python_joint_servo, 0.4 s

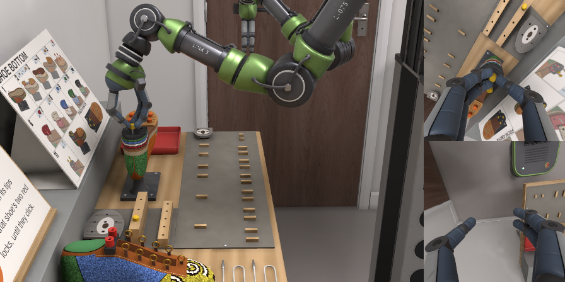R joints 42 -5 132 -30 -98 -142, 306 -491 243, 0 0 -100, 3 100 0, 65, tips 0 -41 145, 12 41 147, -12 40 147. L joints -18 22 92 -27 -87 -137, 616 90 212, -4 -2 -100, 87 49 -4, 4, tips 0 11 145, 12 -11 146, -12 -9 147. Torso joints 780. Base. Camera 424 1307 710, 0 -91 -41, -100 0 -1
right.servo_j([0.725, -0.088, 2.306, -0.517, -1.705, -2.475])
right.gripper.move(0.065)
right.move_thumb(0.000, -0.041, 0.145)
right.move_index(0.012, 0.041, 0.147)
right.move_middle(-0.012, 0.040, 0.147)
left.servo_j([-0.321, 0.389, 1.597, -0.469, -1.513, -2.393])
left.gripper.move(0.004)
left.move_thumb(0.000, 0.011, 0.145)
left.move_index(0.012, -0.011, 0.146)
left.move_middle(-0.012, -0.009, 0.147)
torso.move(0.780)
base.move(0.000, 0.000, 0.000)

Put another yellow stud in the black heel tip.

right.move_index(0.012, 0.040, 0.147)
right.move_middle(-0.012, 0.041, 0.147)
left.servo_j([-0.320, 0.379, 1.572, -0.471, -1.481, -2.376])
left.gripper.move(0.000)
left.move_thumb(0.000, 0.008, 0.143)
left.move_index(0.012, -0.010, 0.146)
left.move_middle(-0.012, -0.006, 0.145)
